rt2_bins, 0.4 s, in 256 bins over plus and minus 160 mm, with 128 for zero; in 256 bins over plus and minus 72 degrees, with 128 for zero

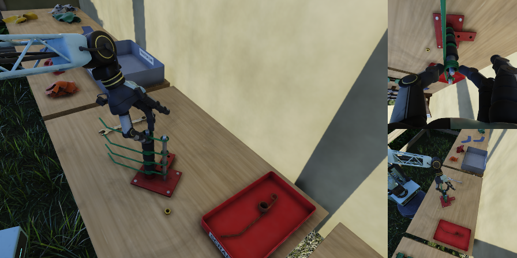R 614 273 228, 40 -19 -90, 58 81 9, 31, tips 0 -31 175, 30 95 176, 0 24 177, -30 103 174. Base. Camera 534 -294 716, 30 71 -64, 94 -33 9

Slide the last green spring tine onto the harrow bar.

0 128 128 123 127 127 128 228 128 128 128 128 128 128 128 128 128 128 128 128 128 128 128
